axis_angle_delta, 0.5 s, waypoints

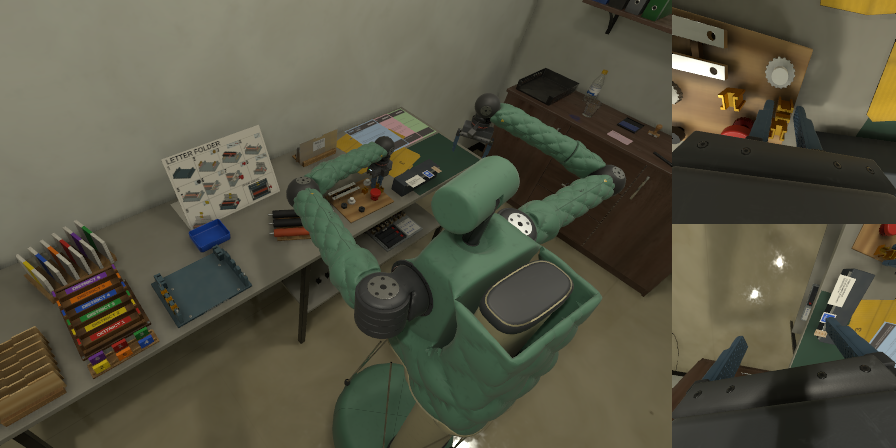R 489 -550 1108, 0 0 -100, 83 56 0, 110. L 744 -335 832, 0 0 -100, 7 -100 0, 29. Base. Camera -277 705 2052, 53 -44 -72, -55 -83 9

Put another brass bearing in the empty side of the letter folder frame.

right position: 0.0 0.0 0.0
left position: 0.0 -0.1 0.0; gripper: 0.0
